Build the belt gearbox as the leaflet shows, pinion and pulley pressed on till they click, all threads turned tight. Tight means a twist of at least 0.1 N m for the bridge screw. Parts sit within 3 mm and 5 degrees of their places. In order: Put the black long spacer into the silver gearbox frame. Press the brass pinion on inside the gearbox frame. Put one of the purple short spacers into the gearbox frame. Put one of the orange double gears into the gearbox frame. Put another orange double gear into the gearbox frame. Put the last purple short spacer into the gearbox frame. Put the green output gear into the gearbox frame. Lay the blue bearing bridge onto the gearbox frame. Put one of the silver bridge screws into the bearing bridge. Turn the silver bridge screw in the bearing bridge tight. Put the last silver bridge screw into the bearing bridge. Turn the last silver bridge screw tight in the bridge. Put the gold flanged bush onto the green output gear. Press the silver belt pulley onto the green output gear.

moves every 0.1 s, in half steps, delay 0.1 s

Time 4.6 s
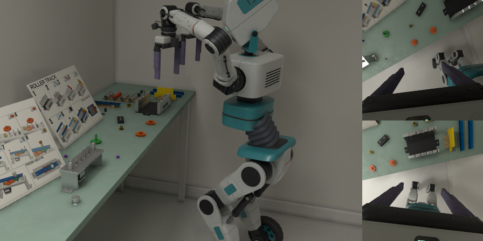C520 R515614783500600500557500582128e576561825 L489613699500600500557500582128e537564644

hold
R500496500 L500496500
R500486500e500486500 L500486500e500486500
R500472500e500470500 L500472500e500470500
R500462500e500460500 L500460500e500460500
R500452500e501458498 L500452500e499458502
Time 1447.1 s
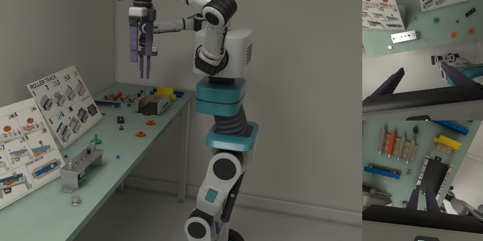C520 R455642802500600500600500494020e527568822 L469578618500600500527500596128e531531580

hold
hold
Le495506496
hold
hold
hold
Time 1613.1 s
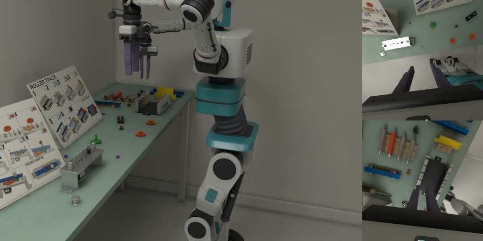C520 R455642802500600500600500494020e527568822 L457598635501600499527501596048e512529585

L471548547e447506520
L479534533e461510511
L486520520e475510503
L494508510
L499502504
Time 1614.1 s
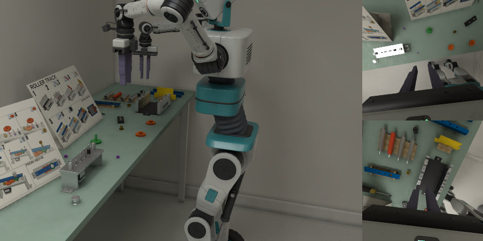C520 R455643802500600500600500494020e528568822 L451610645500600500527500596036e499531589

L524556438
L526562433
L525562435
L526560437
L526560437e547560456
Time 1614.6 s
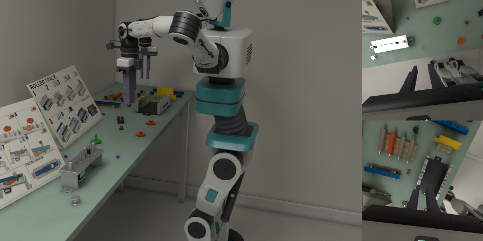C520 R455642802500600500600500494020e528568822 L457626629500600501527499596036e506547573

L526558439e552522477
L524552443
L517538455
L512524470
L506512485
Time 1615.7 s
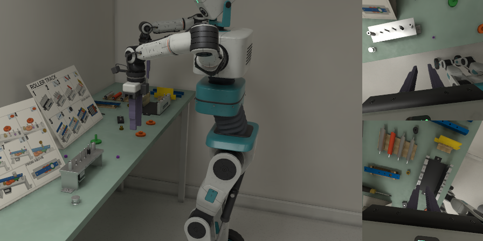C520 R455642802500600500600500494020e527568822 L464642613500600500527500596036e520554567

L500502500500500500500e499548485
L500502500e501544487
Le500542489
Le497538492
Le495530496
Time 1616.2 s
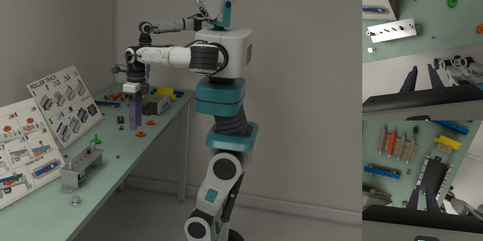C520 R455642802500600500600500494020e528568822 L464642612500600500527500596036e520567563

L500500500e494528498
Le497528497
Le500526496
Le496524499
Le496522499
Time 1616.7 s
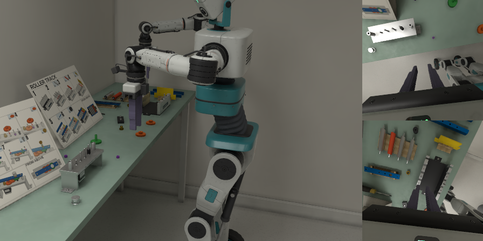C520 R455642802500600500600500494020e528568822 L464642612500600500527500596036e520575562

Le496522499
hold
Le496518499
Le496522499
Re500500500 Le497520501
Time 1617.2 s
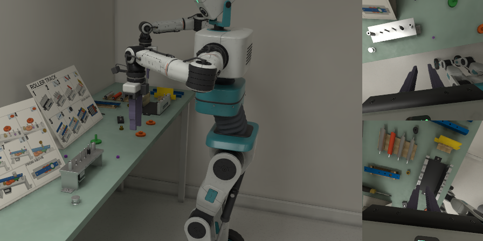C520 R455642802500600500600500494020e528569822 L464642612500600500527500596036e519580561

hold
hold
hold
hold
L496504516
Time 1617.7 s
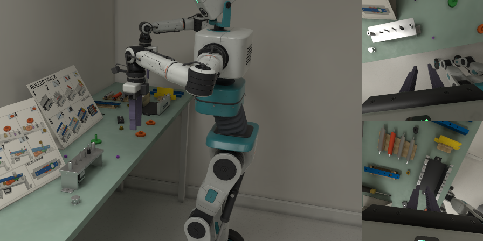C520 R455642802500600500600500494020e528569822 L464642612500600500527500596036e519583561

L490508537
L484516563
L479520582
L476522589
Re500498500 L475522593e404494544
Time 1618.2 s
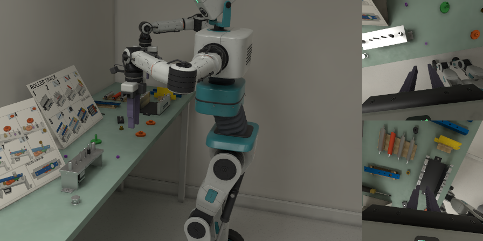C520 R455642802500600500600500494020e527569822 L460646628500600500527500596036e505582565

L477522594e405492551
L475522593e410496560
L477524592
L477522592
L477522594
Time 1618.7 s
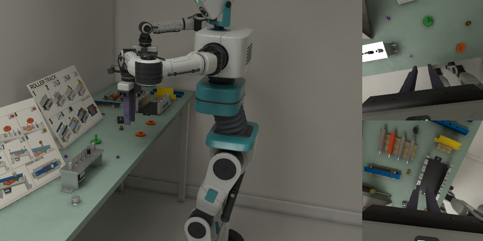C520 R455642802500600500600500494020e527568822 L453652654501600499527501596036e478582581

L475524593
L475524591
L477524592e452508586
L477522594
L475522593
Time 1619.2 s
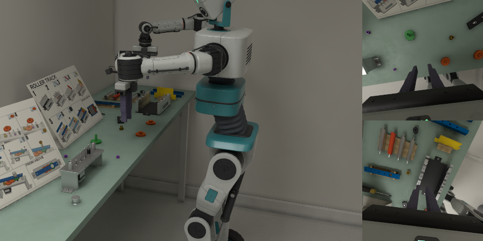C520 R455642802500600500600500494020e527568822 L446659680501600499527500596036e460585604

L475524591
L475526591
L475526591
L476528589e493514591
L477530581e499512581
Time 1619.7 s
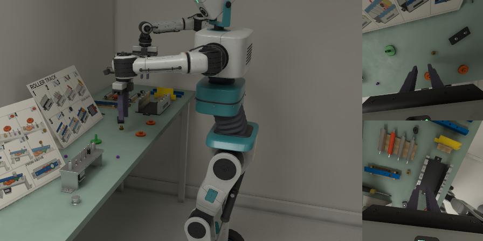C520 R455642802500600500600500494020e527568822 L440666706501600499527500596036e453589630

L480528569
L486526542
L494524515
L497514501
hold
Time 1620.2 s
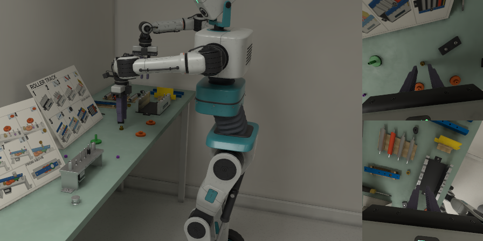C520 R455642802500600500600500494020e527569822 L436674718501600500527500596036e453593647

hold
L500500500
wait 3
L498512499
L498524499
L498532499
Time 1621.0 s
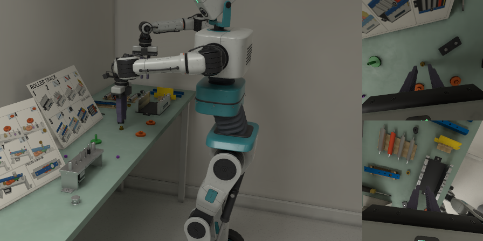C520 R455642802500600500600500494020e528569822 L436675718500600500527500596036e453594646

L498534499
L499528502
L500520500
L500510500
hold
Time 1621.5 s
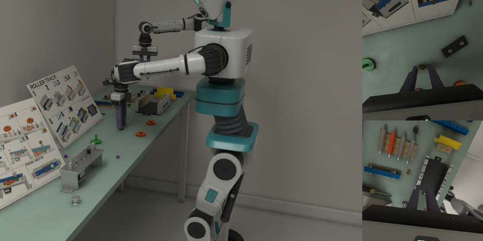C520 R455642802500600500600500494020e528569822 L436683718500600500527500596036e454599647

hold
L500500500500500500464
hold
hold
hold
hold
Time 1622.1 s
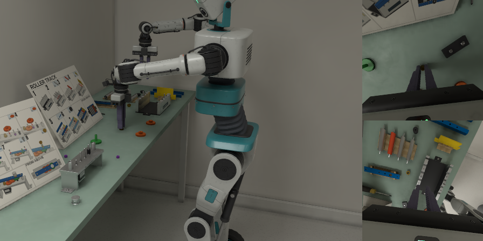C520 R455642802500600500600500494020e528569822 L436683718500600500527500596012e454599647

hold
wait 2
L500480500
L500460494
L504448467e491468462
L507444436e491460430
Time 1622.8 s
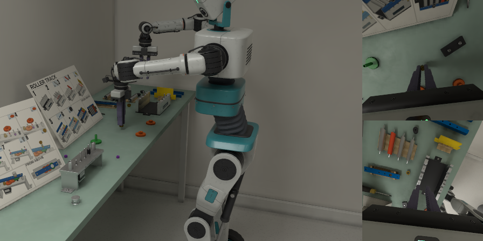C520 R455642802500600500600500494020e528569822 L436677717500600500527500596012e454597646

L509448416
L508456407
L510464403
L510468401498498499500
L510470401
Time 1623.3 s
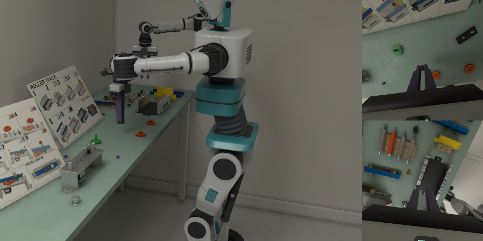C520 R455642802500600500600500494020e527568822 L438664693499600501527500596012e454588622

L509472400e532480412
L507474398e538476412
L503476398
L498478399
L492478398498498499500
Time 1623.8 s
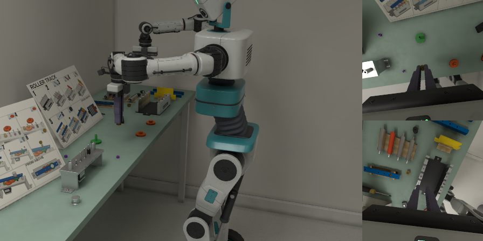C520 R455643802500600500600500494020e528569822 L440657665499600501526500597012e465584596

L490482398
L485484400
L481488400e556490451
L477490399498498499500
L472492401
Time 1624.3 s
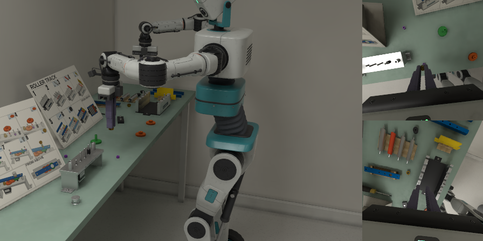C520 R455642802500600500600500494020e528569822 L436652636500600500525500597012e481582578

L467494402
L463494402
L462496404
L461500406
L459500407499498502500
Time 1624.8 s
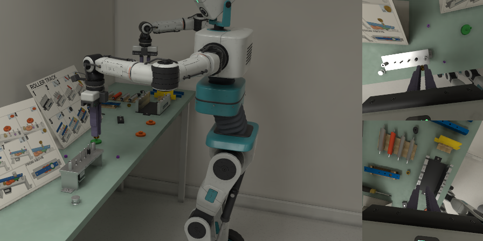C520 R455642802500600500600500494020e528568822 L427651609500600500525500597012e491582571

L458500404
L461504408
L469520426
L477532448
L487534473
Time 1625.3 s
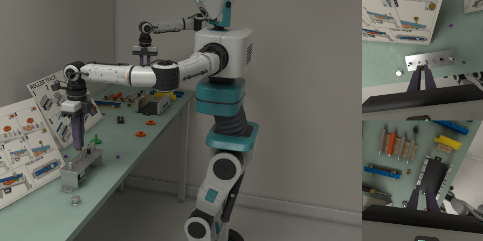C520 R455642802500600500600500494020e528568822 L417654585500600501524499597012e491583571

L494530493
L499518502498500499500
hold
L500500500
hold
hold
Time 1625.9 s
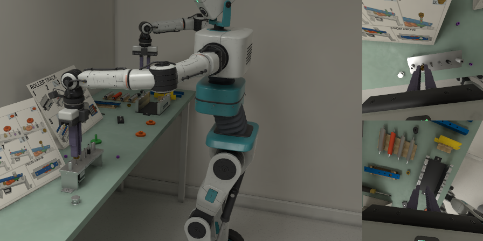C520 R455642802500600500600500494020e527568822 L416659583500600500524500597012e490584572

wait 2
L499502502
L497504503500498500500
L497506503
L499508502
L500510500e498496499
L500512500e500494500
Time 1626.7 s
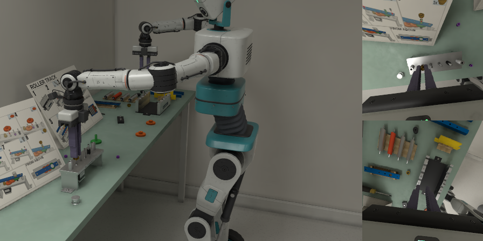C520 R455642802500600500600500494020e527568822 L416660584500600500523500597012e489584572

hold
hold
hold
L500510500
L500518500
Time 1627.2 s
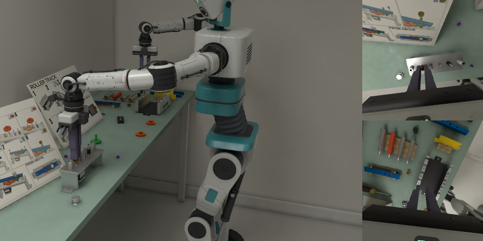C520 R455642802500600500600500494020e527568822 L416662584500600500523500597012e489584572

L500520500
L500518500
L500516500
L500522500
L502522501
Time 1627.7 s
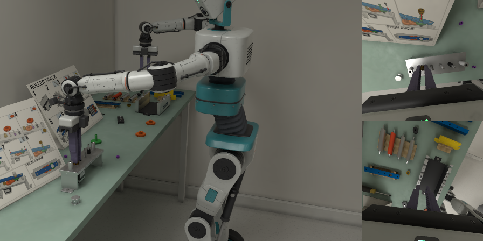C520 R456642802500600500600500494020e527568822 L416665584499600500523500597012e489584573

L502518501
hold
hold
L502508501
L502500501
L502496501
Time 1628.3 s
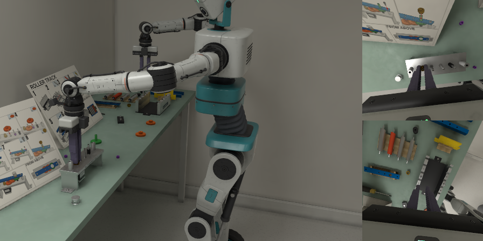C520 R455643802500600500600500494020e527568822 L415666584500600500523500597012e489585573

L502492501
hold
hold
L502496501
L502498501
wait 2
L502500501500500500510
L502500501500500500508
hold
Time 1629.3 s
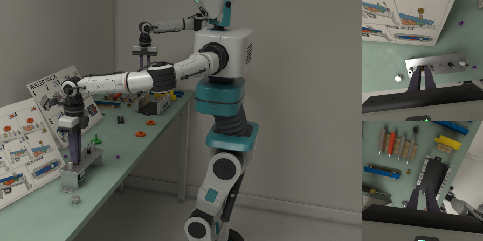C520 R455642802500600500600500494020e527568822 L415666584499600500523500597012e489585572

hold
hold
hold
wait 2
L498482499
L501462503500500500514
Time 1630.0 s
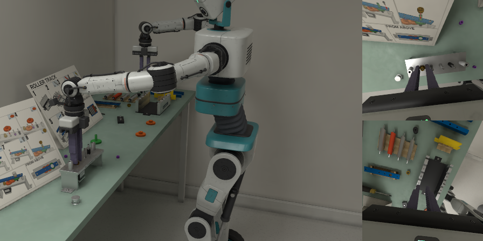C520 R455642802500600500600500494020e527568822 L416665584500600500523500597020e489585572

L511452517
L519452535
L531466559
L541480582
L547486589
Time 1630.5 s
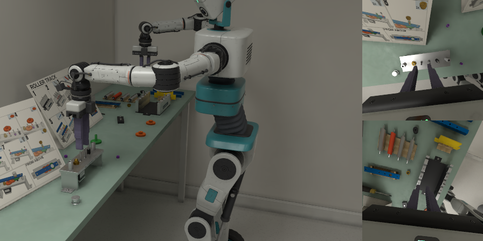C520 R455642802500600500600500494020e527568822 L421654594499600499523501597034e492583571

L549490590
L550494592
L547496593
L546506591e479496509
L547520589e473498513
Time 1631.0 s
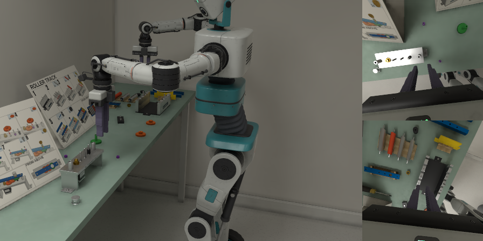C520 R455642802500600500600500494020e527568822 L434652620499600499523501597034e492583571

L542540580e469504518
L536560568
L525572546
L514576525
L506558511
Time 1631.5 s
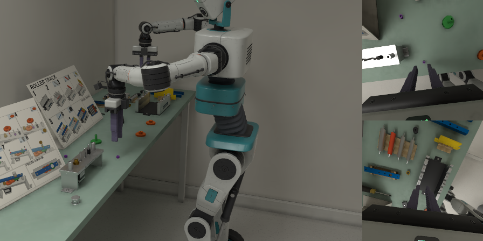C520 R455642802500600500600500494020e527568822 L443667638500600499523501597034e484585576

L501536503
L498516499
hold
hold
hold
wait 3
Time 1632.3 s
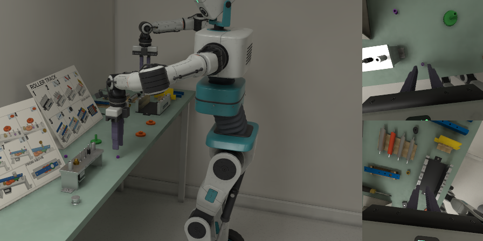C520 R455642802500600500600500494020e527568822 L444674638500600500523500597034e483587577

L500514500
L500528500
L502538501
L501542498
L500534500
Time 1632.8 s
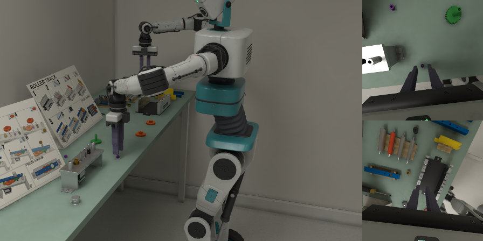C520 R455642802500600500600500494020e527568822 L444680638500600500523500597034e482589578

L500522500
L500512500
hold
hold
L500500500501500498466
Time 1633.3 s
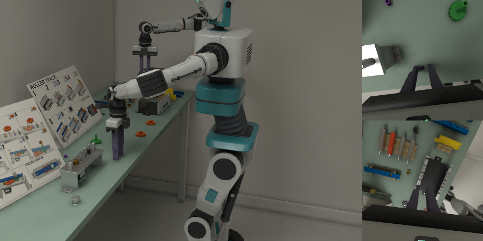C520 R455642802500600500600500494020e527568822 L444685638500600500523500597034e481591579

hold
hold
hold
hold
hold
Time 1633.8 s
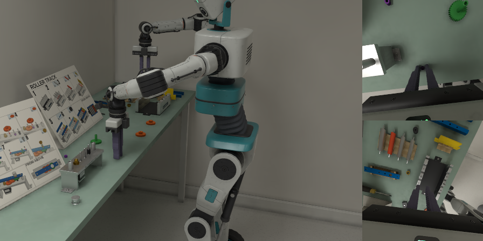C520 R455642802500600500600500494020e527568822 L444685638501600500523500597012e481591579

hold
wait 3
L500482500
L500460500
L498432495
L495412492500500500500e515466484
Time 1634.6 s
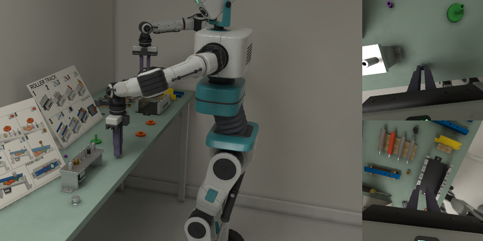C520 R455642802500600500600500494020e527568822 L444680638500600500523500597011e482590578

L488404480
L482408469
L471422452
L460436437
L453458426
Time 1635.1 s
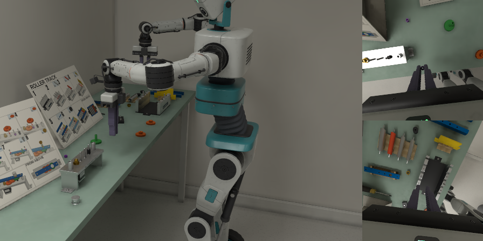C520 R455642802500600500600500494020e527568822 L439656631500600501523500597011e488583573

L448478418
L445492414
L445500414
L450510423
L457518434
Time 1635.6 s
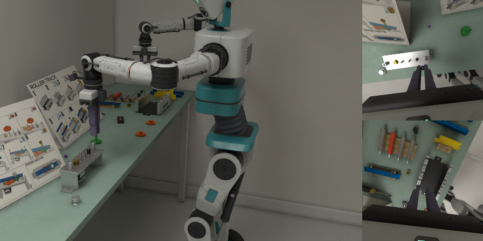C520 R455642802500600500600500494020e528568822 L426650609501600501523499597011e490582571

L473524459
L491526486
L499516497499502502500
hold
hold
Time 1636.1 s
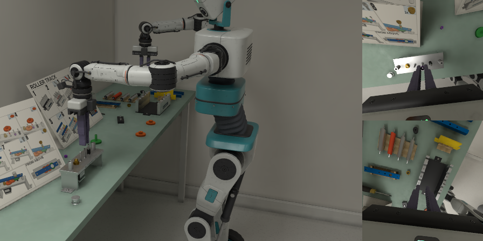C520 R455642802500600500600500494020e528568822 L420655599500600500523500597011e489583572

hold
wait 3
L499510502
L499518502
L499518502497500501500
L500514500
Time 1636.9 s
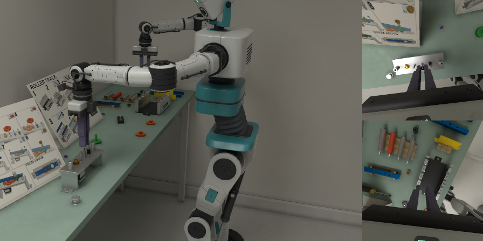C520 R455642802500600500600500494020e527568822 L420657599500600501524499597011e489583572

L500508500500500500500
hold
hold
L500512500
L500524500
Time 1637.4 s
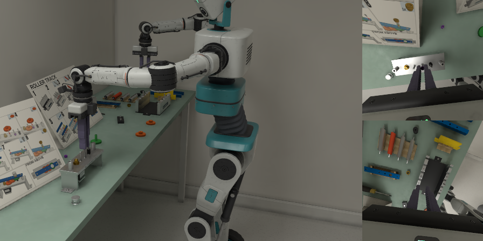C520 R455642802500600500600500494020e527568822 L420658599500600500524500597011e489584572

L499534502
L499534502
L499526502e497500501
L499518502e495496502
hold
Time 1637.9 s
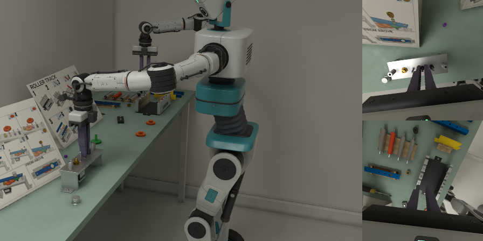C520 R455642802500600500600500494020e527568822 L420666599500600500524500597011e489585573

hold
hold
L499502502500500500510
L499502502500500500508
hold
hold
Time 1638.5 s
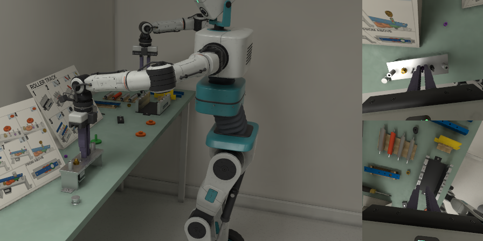C520 R455642802500600500600500494020e527568822 L420667600500600499524501597018e488585573

hold
L501500498
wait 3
L500480500
L500460500500500500521
L500442506
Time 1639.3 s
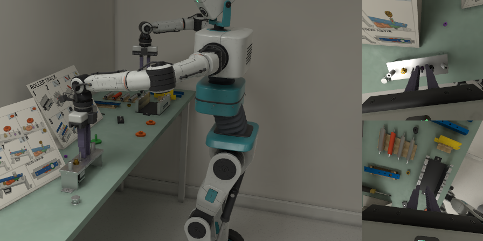C520 R455642802500600500600500494020e527568822 L420666599500600499524500597019e488584573

L504432519
L506444552
L510464585
L510482601
L512494603
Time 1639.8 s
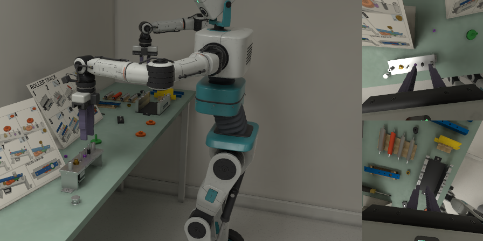C520 R455642802500600500600500494020e527568822 L421651611500600500524501597040e486582574

Re502500501 L513500606e457494535
L513504606e454492540
L518506603e456500541
L522510603e460502542
L526512600e459504546
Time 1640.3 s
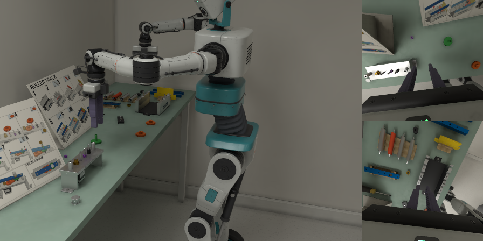C520 R455642802500600500600500494020e527568822 L424651640500600499524501597040e474581584

L531514598e462506549
L538518596e463504550
L543522594e465504553
L549524590
L554526587
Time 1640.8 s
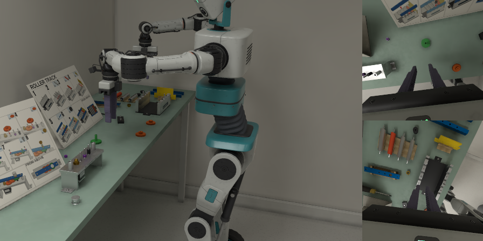C520 R455642802500600500600500494020e527568822 L434656667500600499523501597040e463582599

L558528583
L560530579
L562532578
L560534577e482520568
L556538571e486516570
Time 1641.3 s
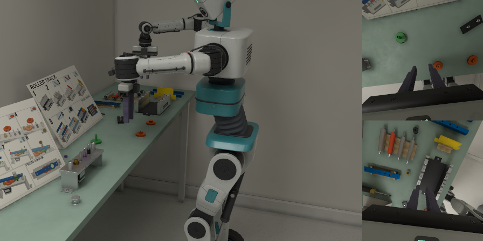C520 R455642802500600500600500494020e527568822 L450664690500600499524501597040e455588617

L548538559
L529534537
L512528513
L503516503
hold
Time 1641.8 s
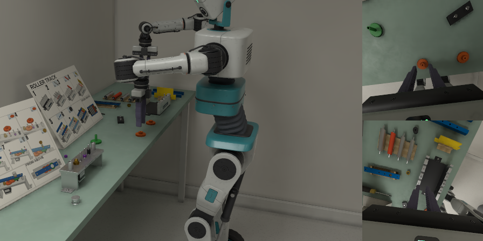C520 R455642802500600500600500494020e527568822 L460673703500600499523501597040e453593630

L500500500
hold
hold
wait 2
L500510500
L499522497500498500500
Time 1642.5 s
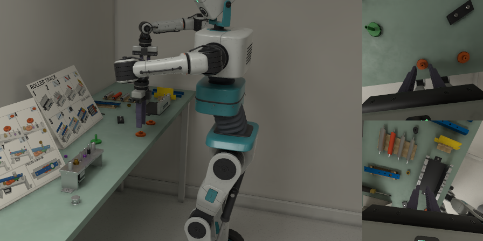C520 R455642802500600500600500494020e527568822 L460674704500600500524500597040e453593630

L499532497
L499534497
L500528500
L500518500502500501500
L500508500
